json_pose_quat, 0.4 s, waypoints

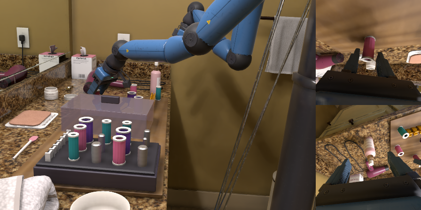R 355 -440 196, 39 -4 -92, 10 99 0, 94. L 652 -163 67, 50 -31 -81, 52 85 0, 44. Base. Camera 356 1045 399, 4 -96 -29, -100 -6 6
{"right": {"position": [0.355, -0.440, 0.196], "rotation": [0.200, 0.049, 0.979, -0.011], "gripper": 0.094}, "left": {"position": [0.652, -0.163, 0.067], "rotation": [0.298, 0.258, 0.915, -0.083], "gripper": 0.044}, "base": [0.000, 0.000, 0.000]}

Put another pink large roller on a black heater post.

{"left": {"position": [0.652, -0.163, 0.068], "rotation": [0.297, 0.254, 0.917, -0.082], "gripper": 0.022}}
